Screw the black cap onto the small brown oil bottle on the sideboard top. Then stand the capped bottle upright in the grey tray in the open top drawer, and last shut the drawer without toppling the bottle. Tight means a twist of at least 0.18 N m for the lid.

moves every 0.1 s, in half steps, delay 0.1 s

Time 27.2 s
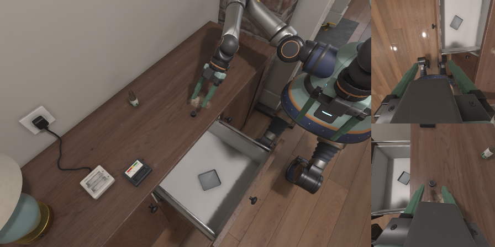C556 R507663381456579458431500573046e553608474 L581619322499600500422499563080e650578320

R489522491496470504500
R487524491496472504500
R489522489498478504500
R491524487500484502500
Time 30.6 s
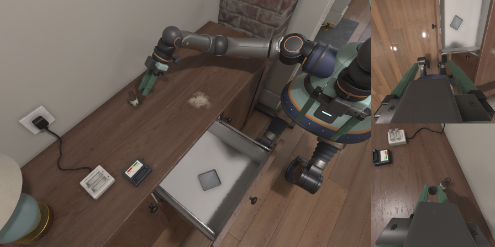C556 R450651387445577467450501586023e531644446 L581618322499600500422499563080e650578320

R443498516500518504500
R455500513500514504500
R467502510502508502500
R477502506502506502500
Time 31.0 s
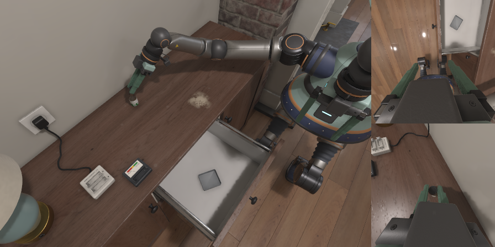C556 R439651390441576474460500592023e528642437 L581618322499600500422499563080e650578320

R486502503500504500500
R492500501500502500500
hold
hold
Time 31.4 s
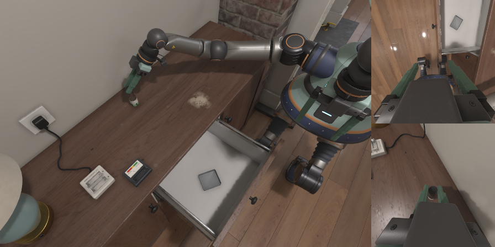C556 R436652391440576476462500593023e527641434 L581619322499600500422499563080e650578320

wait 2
R502502502
R502506502
R502512502
R500516502
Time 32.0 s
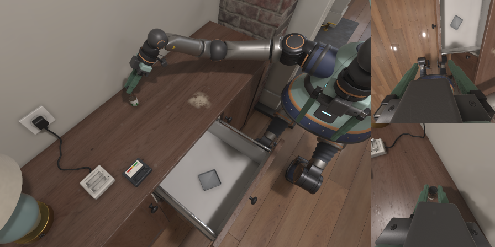C556 R436652391440576475462500593023e527641435 L581619322499600500422499563080e650578320

R500518502
R500518500
R500514500
R500508500
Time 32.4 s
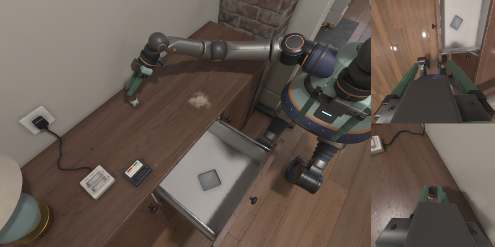C556 R436656391440576476462500593023e528643437 L581619322499600500422499563080e650578320

hold
hold
R500500500
hold
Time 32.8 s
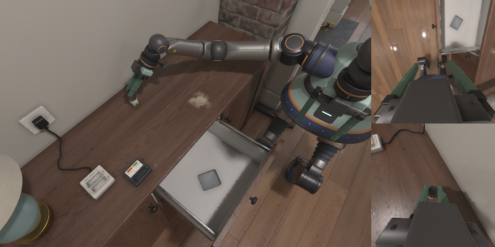C556 R436657391440576475462500593023e528644437 L581619322499600500422499563080e650578320

R500500500500500500526
hold
hold
hold
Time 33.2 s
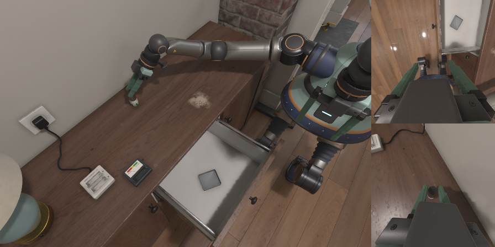C556 R436657391440576475462500593032e528644437 L581619322499600500422499563080e650578320

hold
hold
hold
R500504500
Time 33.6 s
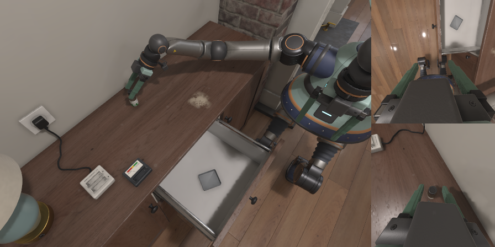C556 R436657391440576475462500593049e528644437 L581619322499600500422499563080e650578320

R500510500500500502500
R500520500
R500528500498500502500
R498534500498500504500
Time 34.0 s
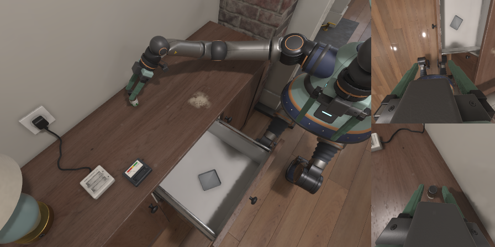C556 R436660391439576475462500593049e528645439 L581619322499600500422499563080e650578320

R498538500
R498536500500500502500e507520509
R498530500498500504500
R500522498
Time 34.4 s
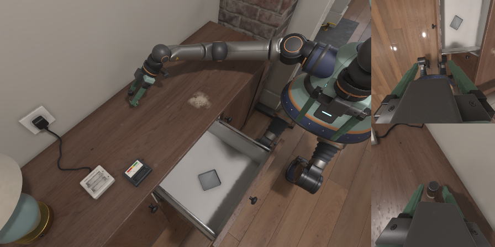C556 R436667391438574475462500593049e530648442 L581619322499600500422499563080e650578320

R500510500500500500460
R500504500500500500460
R500504500500500500460
R500502500500500500463
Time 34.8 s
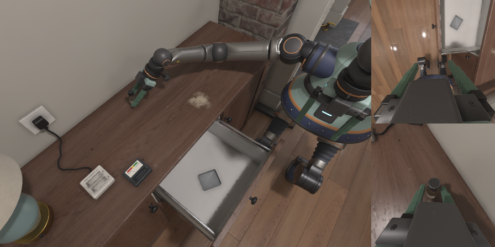C556 R436671391437573474462500592037e531650443 L581619322499600500422499563080e650578320

hold
hold
hold
hold
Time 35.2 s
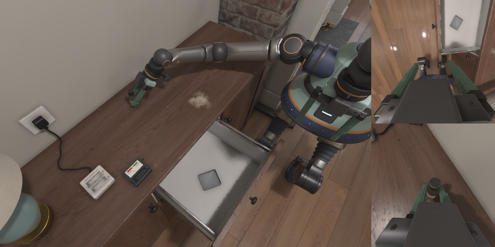C556 R436671391437573474462500593031e531650443 L581619322499600500422499563080e650578320

hold
Re499482510
Re499472516
Re499474514
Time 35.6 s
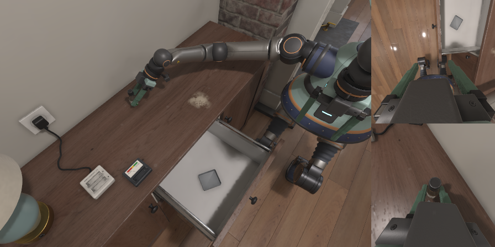C556 R436671391437573474462500592031e531648444 L581618322499600500422499563080e650578320

Re499474512
R500500500e499474510
Re499478508
Re501482508
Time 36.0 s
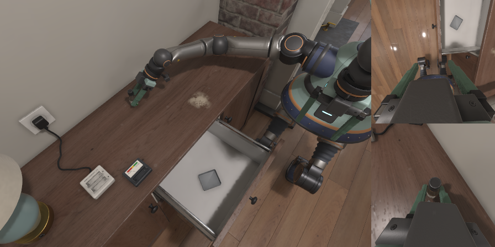C556 R436671391437573474462500593031e531643447 L581618322499600500422499563080e650578320

Re500482506
Re500478506
hold
Re500484504
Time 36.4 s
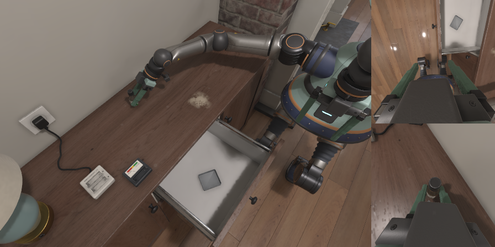C556 R436671391437573474462500592031e531638448 L581619322499600500422499563080e650578320

hold
hold
hold
hold
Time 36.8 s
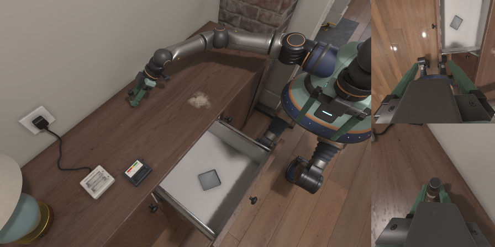C556 R436671391437573474462500593031e531636449 L581619322499600500422499563080e650578320

R500496500
R500490500
R502482498
R508476495
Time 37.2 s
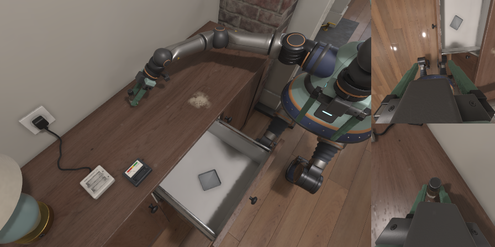C556 R436670391437573474462500592031e531636449 L581619322499600500422499563080e650578320

R521474488500498500500
R534474481500496500500
R550480472500494500500
R563488465500492500500
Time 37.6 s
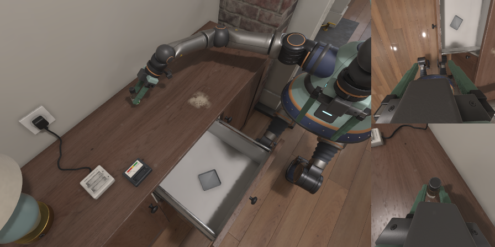C556 R440665388438573473461500592031e531635450 L581619322499600500422499563080e650578320

R573496460500490500500
R580502456500488500500
R582506454500488500500
R586506450500488498500 L500500500500500500461
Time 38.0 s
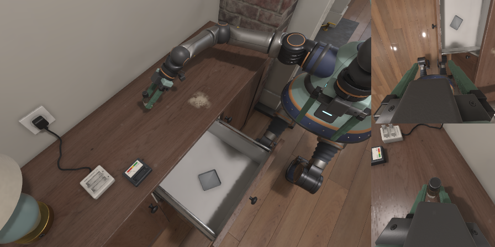C556 R456663380439573469454500589031e534634456 L581619322499600500422499563080e650578320

R588506451500488498500 L500502500500496500500
R588506451500490500500 L498506500500494500500
R586506450500490500500 L496510498500488500500
R588506449500488498500 L496514498500482500500
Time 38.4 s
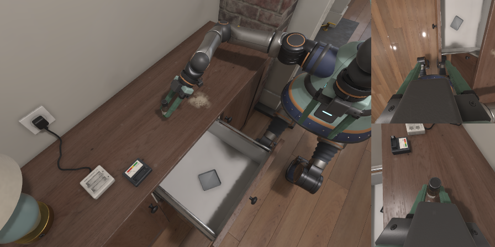C556 R476665369442573464447500585031e534634457 L581619322499600500421499561060e650578320

R588506451500488498500 L494518498500476500500e495512492
R586506450500488500500e490500479 L492520497500470500500e493514491
R586506450500488500500 L490522497500468500500
R588504451500488500500 L492524499500466500500
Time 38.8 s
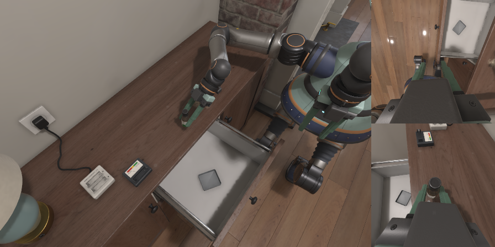C556 R495666358446573459440500580031e533635453 L580623321500600500411500546041e649580319

R588508451500490500500 L492526499500466500500
R588508449500488500500 L490526497500466500500e491512489
R588506451500488498500 L490526497500466500500
R588504451500488498500 L490526497500464500500
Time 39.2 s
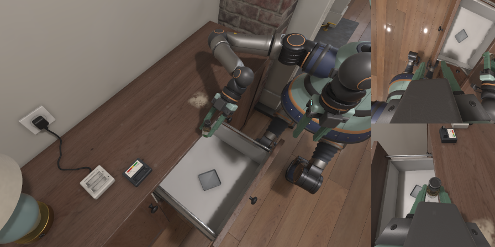C556 R515668347449573454433499574031e529637443 L578628321500600500402500522041e648582318

R588506451500488500500 L490524497498466500500
R588506451500488500500 L490524497498466500500e491514491
R586506452500490500500 L490526497500466500500
R584506452500490500500 L492526497500466500500
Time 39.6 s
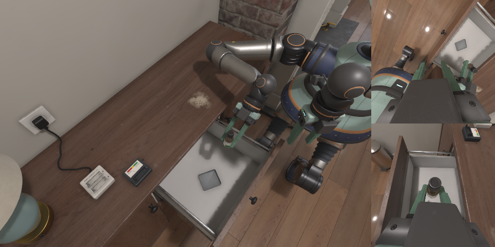C556 R534669337454573450427500568031e526639427 L575634320500600500400500495041e646584317

R586506452500488500500 L492526499500466500500e493514489
R586506452500488498500 L490526497500466500500
R582506454498490498500 L490526495500468500500
R575504460498490500500 L492524499500470500500
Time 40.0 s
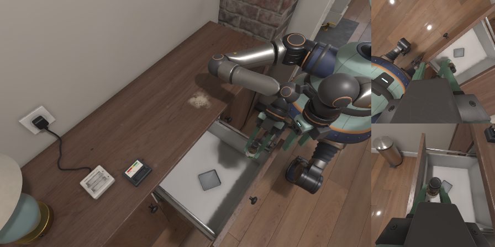C556 R553670326458573447421500562031e528640407 L573640320500600500405500469041e644587315

R563502467500492500500 L494524500500474502500
R548502474500494500500 L494526498500480502500e497514486
R533502483500494500500 L496522500500486500500e495516486
R521502490 L498518500500492500500
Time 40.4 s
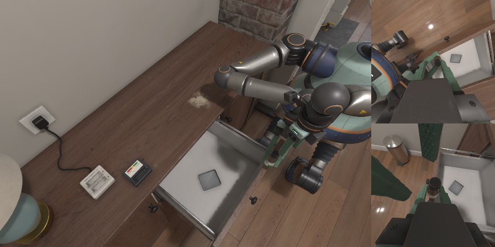C556 R567671319461573444418500557031e533641392 L572645319500600500413500451041e643589313

R510500495 L498512500
L500508498500498500500
L500504500
hold
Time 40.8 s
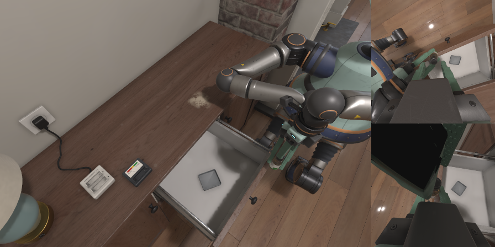C556 R570671317462573443417500556031e534641390 L571648319500600500415500447041e642591312

hold
L498506500
L498512502
L498524502
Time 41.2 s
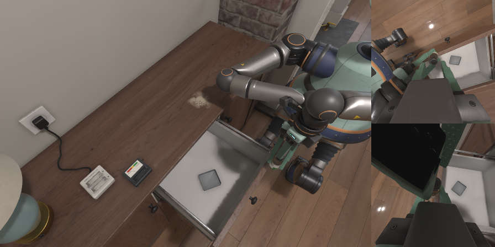C556 R570671317462573443417500556031e534640390 L571649319500600500415500447041e642591312

L496530500
L498532500
L500532502
L500520500
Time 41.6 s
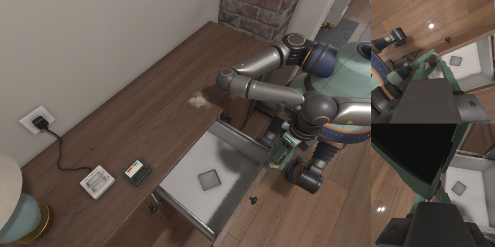C556 R570671317462573443417500556031e534641390 L571655319500600500415500447041e641593311

L500512500500500500460
L500508500
L500508500
R500500500
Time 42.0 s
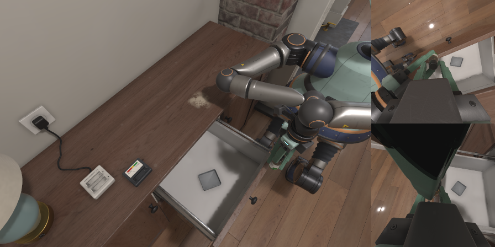C556 R570671317462573443417500556031e534641390 L571658319500600500415500447031e641594310

hold
hold
hold
hold
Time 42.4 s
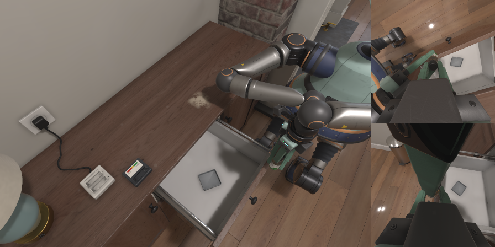C556 R570671317462573443417500556031e534641390 L571658319500600500415500447022e641594310

L500500500500524500500
L500500500500552500500e500504496
L502500500500576500500
L502500500500592500500
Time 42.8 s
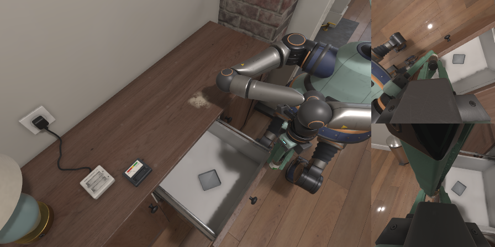C556 R570671317462573443417500556031e534641390 L570658319500600500407500464022e641595310

L500500500500600500500e499516488
L500500500500600500500
L500498500500600500500e499514490
R500500500 L500500500502602500500
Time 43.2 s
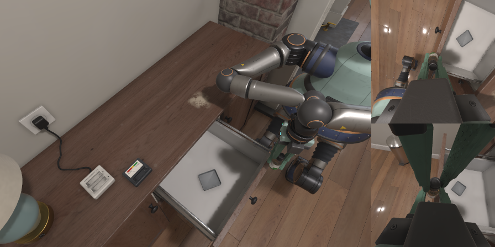C556 R570671317462573443417500556031e534641389 L571658319500600500406500535022e641598307

L500500500502602500500e499514490
L500500500500602500500
R500498500 L500498500500600500500
L500498500502600500500e499512492
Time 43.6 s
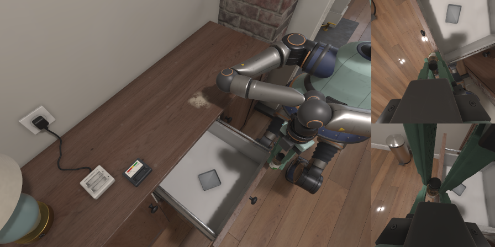C556 R570671317462573443417500556031e534640389 L571658319500600499458501591022e640602305

L500500500502600500500
L500500500502602500500
L500500500502604500500e498512494
L500500502502602500500
